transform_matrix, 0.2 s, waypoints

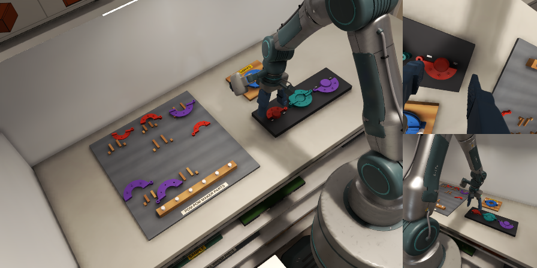R 479 3 73, 0 22 -97, 2 97 22, 79. Base. Camera -143 602 1074, 54 -30 -78, -60 -79 -11
matrix: -1.000 0.018 -0.003 0.479 0.017 0.975 0.223 0.003 0.007 0.223 -0.975 0.073; gripper: 0.079
base: 0.000 0.000 0.000

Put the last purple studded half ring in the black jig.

matrix: -0.995 0.094 0.017 0.494 0.095 0.968 0.230 0.076 0.005 0.231 -0.973 0.073
